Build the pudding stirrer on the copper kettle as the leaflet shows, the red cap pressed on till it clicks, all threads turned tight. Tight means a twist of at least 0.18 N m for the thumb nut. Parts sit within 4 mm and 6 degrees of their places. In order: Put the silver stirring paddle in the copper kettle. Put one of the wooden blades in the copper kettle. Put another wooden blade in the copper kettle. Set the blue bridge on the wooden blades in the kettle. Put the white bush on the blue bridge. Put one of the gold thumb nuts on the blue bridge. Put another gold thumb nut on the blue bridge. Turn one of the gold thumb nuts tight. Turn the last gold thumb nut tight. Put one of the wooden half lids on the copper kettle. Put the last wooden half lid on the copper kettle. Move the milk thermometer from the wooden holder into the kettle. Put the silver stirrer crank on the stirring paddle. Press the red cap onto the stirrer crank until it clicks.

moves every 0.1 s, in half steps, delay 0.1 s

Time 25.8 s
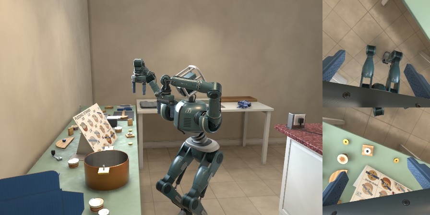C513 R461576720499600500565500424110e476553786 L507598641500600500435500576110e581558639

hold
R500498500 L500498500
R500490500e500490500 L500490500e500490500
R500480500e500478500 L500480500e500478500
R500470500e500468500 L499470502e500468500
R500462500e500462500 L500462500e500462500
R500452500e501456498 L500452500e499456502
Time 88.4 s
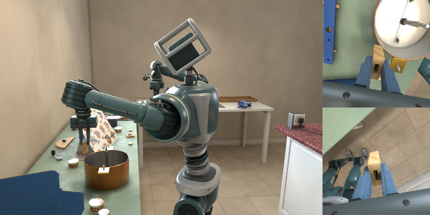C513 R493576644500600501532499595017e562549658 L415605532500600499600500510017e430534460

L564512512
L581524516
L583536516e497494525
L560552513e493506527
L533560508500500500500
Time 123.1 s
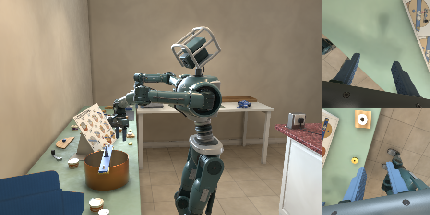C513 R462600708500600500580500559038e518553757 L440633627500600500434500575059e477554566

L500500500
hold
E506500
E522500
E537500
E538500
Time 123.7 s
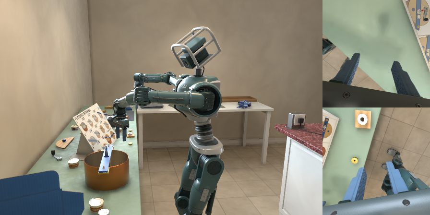C513 R462600708500600500580500559038e518553757 L440633627500600500434500575059e477554566

hold
hold
hold
hold
hold
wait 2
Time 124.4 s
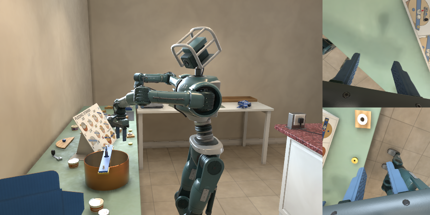C513 R462600708500600500580500559038e518553757 L440633627500600500434500575059e477554566

B500499499
B500496498
B501491495
B502486492
B502481489
B502477486
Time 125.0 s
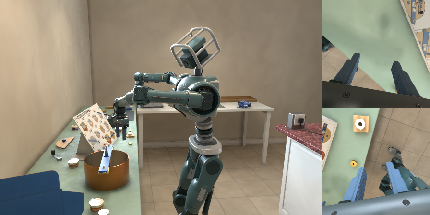C513 R462600715500600500582500558038e520553763 L439633634500600500436500576059e475554573

B502473484
B503470482
B503467481
B503465479
B503463478
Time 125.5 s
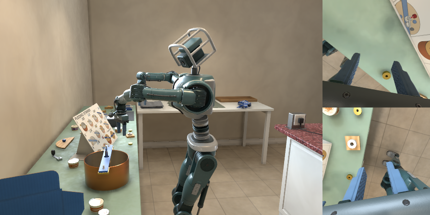C513 R466600740500600500586500552038e526553781 L437633661500600500441500581059e468554594

B503462477
B503461477
B503461477
B503461477
B503462478
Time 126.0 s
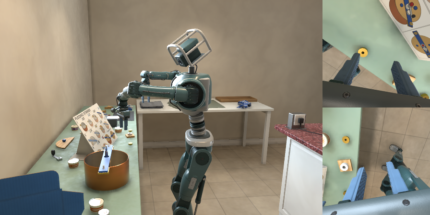C513 R472600765500600500589500545038e536553804 L437633688500600500448500585059e462554622

B503465479
B503467481
B503470482
B503474484
B502478486
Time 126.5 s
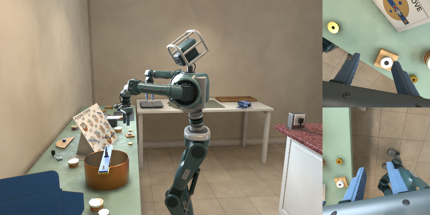C513 R479600787500600500592500539038e545553821 L438633714500600500454500589059e459554645

B502482489
B501486492
B501491495
B500495498
hold
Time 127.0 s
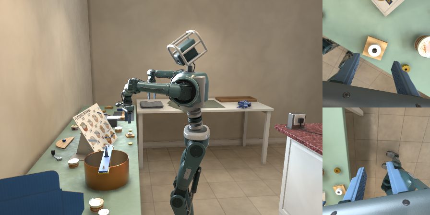C513 R482600796500600500593500536038e549553828 L439633723500600500456500590059e459554654

hold
hold
hold
L502508501500506500500
L506520502500514500500
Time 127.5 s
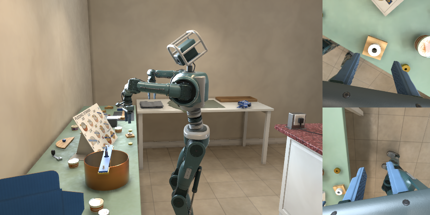C513 R482600796500600500593500536038e549553828 L439633723500600500457500590059e459554654

L511536503500526500500
L513544504500534500500
L514540502500530500500
L508526502500522500500
L504514501
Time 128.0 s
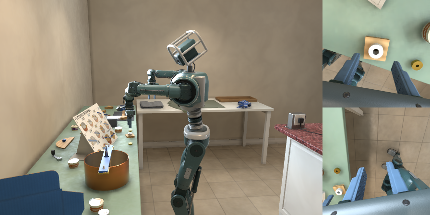C513 R482600796500600500593500536038e549553828 L442642724500600500480500598059e459560656

hold
hold
hold
L500510500
L500522500
L501536498
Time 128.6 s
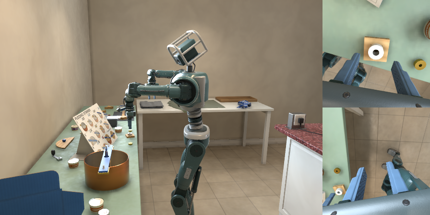C513 R482600796500600500593500536038e549553828 L442645724500600500481500598059e459562656

L498542499
L498542499e504522507
L500540500e505516512
L502532501e503516509
L500526500
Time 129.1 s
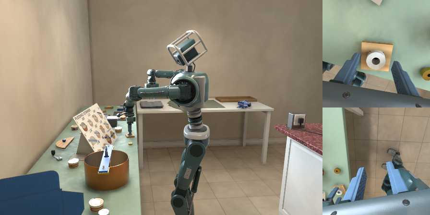C513 R482600796500600500593500536038e549553828 L442655724500600500481500598059e460567658

L500514500
L500504500
hold
hold
L500500500500500500460
L500500500500500500460
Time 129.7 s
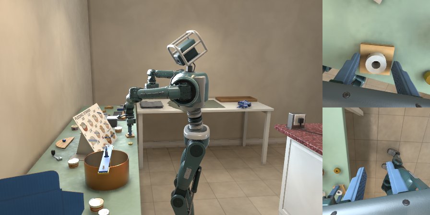C513 R482600796500600500593500536038e549553828 L442657724500600500481500598059e460568658

L500500500500500500460
L500500500500500500460
L500500500500500500462
hold
L500494500
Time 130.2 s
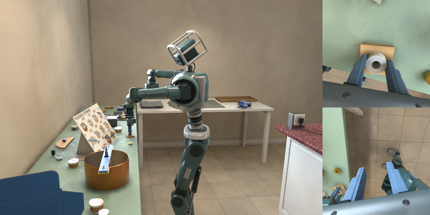C513 R482600796500600500593500536038e549553828 L442657724500600500481500598034e460568658

L500482500
L500458500
L501432498
L498414487e490442472
L499406468e491432453
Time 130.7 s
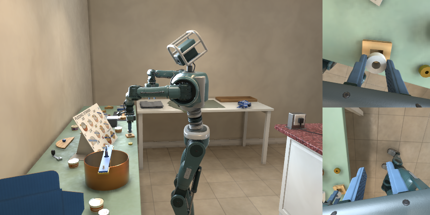C513 R482600796500600500593500536038e549553828 L442646723500600500481500598034e459560655

L498416439e491436434
L498438411499502498500
L496458390
L494470381500502500500
L493476377500502500500e516474384
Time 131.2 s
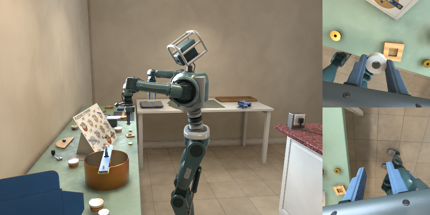C513 R482600796500600500593500536038e549553828 L441629703500600500482500598034e458548631

L496478375e526474387
L496478375498502499500
L495478377498502499500
L494478375498502499500
L494478375e558494398
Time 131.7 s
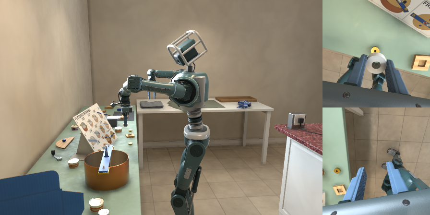C513 R482600796500600500593500536038e549553828 L440623671500600500484500599034e467544601

L495478377500502500500e564496406
L497478378e568504414
L495478377499502498500e573510418
L495476377499502498500e571514430
L495476377e574516437
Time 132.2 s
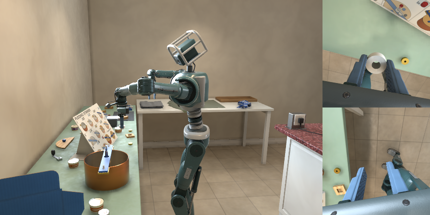C513 R482600796500600500593500536038e549553828 L439617639500600501485499599034e486546579

L495478377500502500500e573518445
L495478377
L495478377498502499500
L493476377498502499500
L493476379
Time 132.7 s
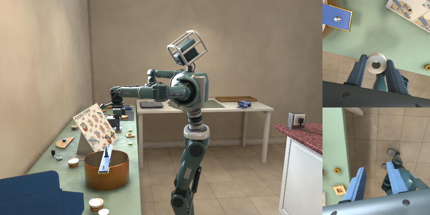C513 R482600796500600500593500536038e549553828 L438611606500600500487500599034e503552567

L495478379500502500500
L495478377
L495476377
L495476379498502501500
L493482385498504501500
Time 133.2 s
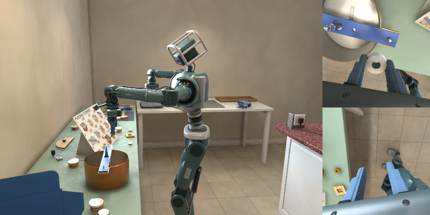C513 R482600796500600500593500536038e549553828 L436605574500600501488499599034e511555564

L495490394
L495500421
L496514457
L496516484
L497510495500500500500
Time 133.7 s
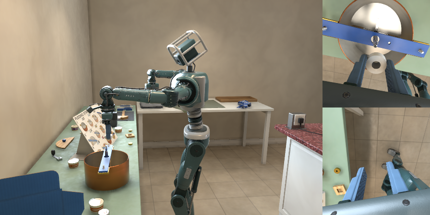C513 R482600796500600500593500536038e549553828 L435605554500600500490500599034e510555564

hold
hold
hold
hold
L496508501e497494503
L490516499e488488505
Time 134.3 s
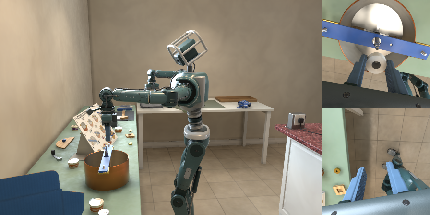C513 R482600796500600500593500536038e549553828 L435606554500600500490500599034e509555564

L484522497e486490506
L482526497498500499500
L489528497
L492524498
L498520499
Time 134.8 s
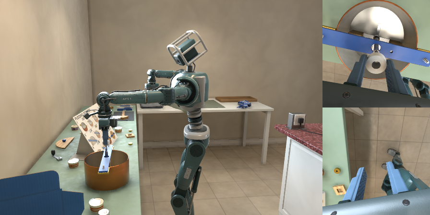C513 R482600796500600500593500536038e549553828 L432612553501600499490501599034e505554566

L500516500
L500514500
L500512500
L500508500
hold
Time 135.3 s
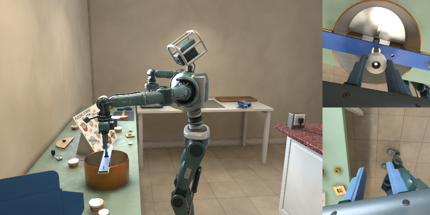C513 R482600796500600500593500536038e549553828 L432616553500600499490501599034e505554566

hold
hold
L499508502
L499516502
L500520500
L500518500
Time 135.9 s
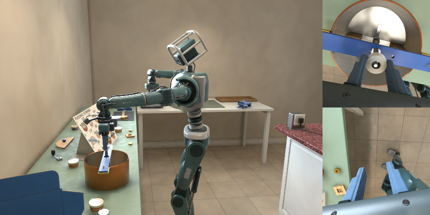C513 R482600796500600500593500536038e549553828 L432618553500600499490501599034e505555566

L500514500
hold
hold
L501508498
L501502498
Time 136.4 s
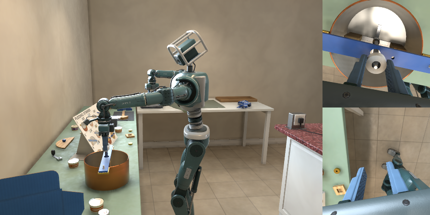C513 R482600796500600500593500536038e549553828 L431618553500600499490501599034e505555566

L500496500
L500490500
hold
hold
hold
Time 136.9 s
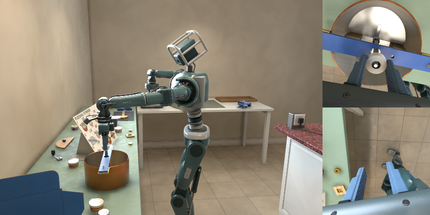C513 R482600796500600500593500536038e549553828 L431617553500600499490501599034e505555566

L500506500
L499512502
L499514502
L499514502
L500514500
hold
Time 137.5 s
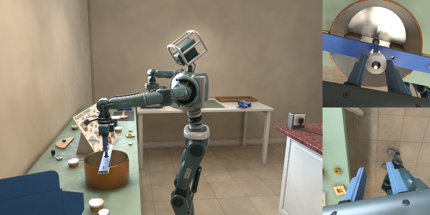C513 R482600796500600500593500536038e549553828 L431618554500600499490501599034e505555566

hold
L501514498
L501510498
L501504498
L500498500
L500492500
L500490500
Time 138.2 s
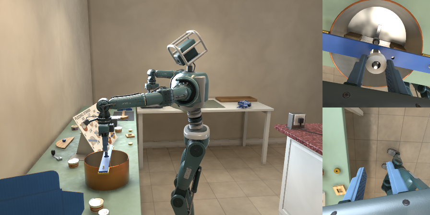C513 R482600796500600500593500536038e549553828 L431618553500600499490501599034e505555566

hold
L500498500
hold
hold
L499506502
L499512502
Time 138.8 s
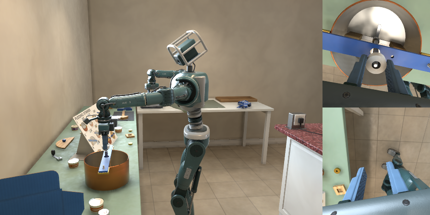C513 R482600796500600500593500536038e549553828 L431617553500600499490501599034e505555566

L499516502
L500514500
L500514500
hold
L501514498
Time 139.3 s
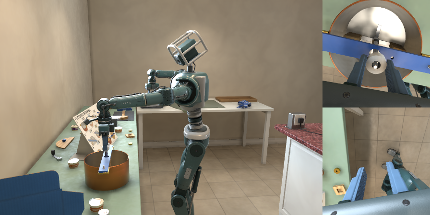C513 R482600796500600500593500536038e549553828 L431618554500600499490501599034e505555566

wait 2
L501508498
L501502498
L500496500
L502490501
hold
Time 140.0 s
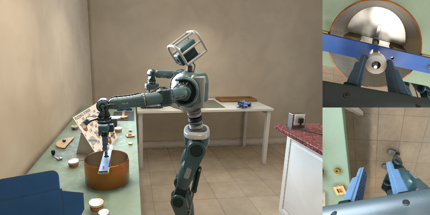C513 R482600796500600500593500536038e549553828 L431618554500600499490501599034e505555566

L500496500
hold
hold
L498506499
L498512499
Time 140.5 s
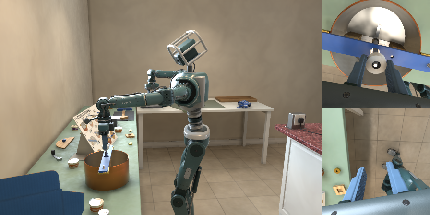C513 R482600796500600500593500536038e549553828 L431618554500600499490501599034e505555566

L498516499
L499514502
L500514500
L500514500
hold
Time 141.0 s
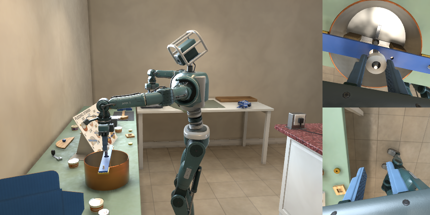C513 R482600796500600500593500536038e549553828 L431619554500600499490501599034e504555566

hold
L501508498
L501502498
L500496500
L500490500
hold
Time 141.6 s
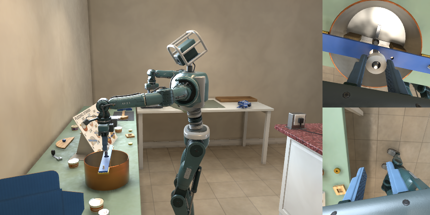C513 R482600796500600500593500536038e549553828 L431618554500600499490501599034e505555566

hold
L500500500
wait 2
L500506500
L500512500
L500516500
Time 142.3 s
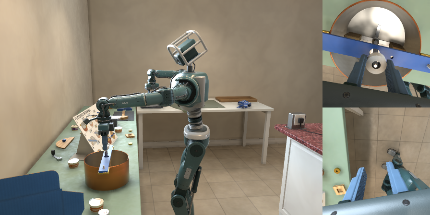C513 R482600796500600500593500536038e549553828 L431618554500600499490501599034e505555566

L500514500
L501514498
hold
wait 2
L500508500
L500502500
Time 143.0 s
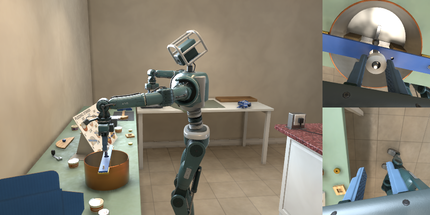C513 R482600796500600500593500536038e549553828 L431619554500600499490501599034e504555566

L500496500
L500490500
hold
hold
hold
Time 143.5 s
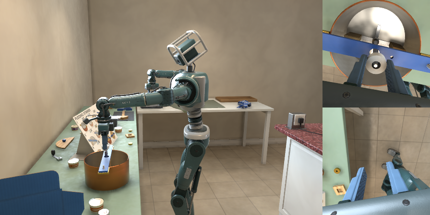C513 R482600796500600500593500536038e549553828 L431617554500600499490501599034e505555566

L500506500
L501512502
L501516502
L502514501
L500514500
hold
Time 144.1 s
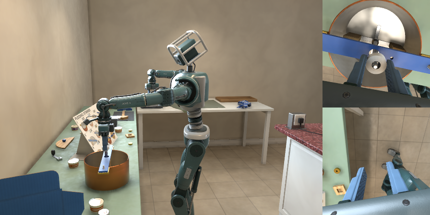C513 R482600796500600500593500536038e549553828 L431618554500600499490501599034e505555566

hold
hold
L502508499
L502502499
L501496498
L500492500
